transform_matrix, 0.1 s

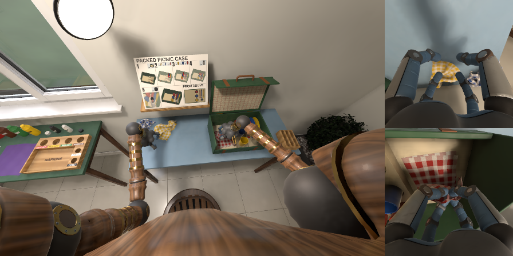R 579 -317 106, 26 19 -95, 68 66 31, 7, tips 0 -15 178, 13 -1 176, -1 12 176, -7 1 173. L 584 241 117, 20 -9 -97, -46 87 -18, 60, tips 0 39 179, 40 0 179, 0 -40 179, -40 0 179. Base. Camera 104 -11 1005, 53 -7 -84, -13 -99 0
right matrix: -0.687 0.680 0.257 0.579 0.725 0.663 0.185 -0.317 -0.044 0.313 -0.949 0.106; gripper: 0.007; thumb: 0.000 -0.015 0.178; index: 0.013 -0.001 0.176; middle: -0.001 0.012 0.176; ring: -0.007 0.001 0.173
left matrix: -0.863 -0.461 0.205 0.584 -0.486 0.869 -0.093 0.241 -0.135 -0.180 -0.974 0.117; gripper: 0.060; thumb: 0.000 0.039 0.179; index: 0.040 0.000 0.179; middle: 0.000 -0.040 0.179; ring: -0.040 0.000 0.179
base: 0.000 0.000 0.000

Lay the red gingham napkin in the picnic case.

right matrix: -0.694 0.684 0.223 0.566 0.720 0.662 0.209 -0.315 -0.005 0.306 -0.952 0.098; gripper: 0.000; thumb: 0.000 -0.002 0.171; index: -0.001 0.000 0.167; middle: 0.000 -0.005 0.166; ring: 0.005 0.000 0.167
left matrix: -0.863 -0.461 0.205 0.584 -0.486 0.869 -0.094 0.241 -0.134 -0.181 -0.974 0.117
